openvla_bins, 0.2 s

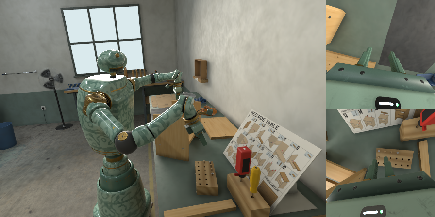R 189 156 863, 45 82 35, 16 31 -94, 19. L 118 -59 1477, 5 95 32, -12 -31 94, 50. Base. Camera 1443, -7 -94 -32

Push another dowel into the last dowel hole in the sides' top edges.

144 164 122 130 158 137 44 128 128 128 128 128 128 116 128 128 128
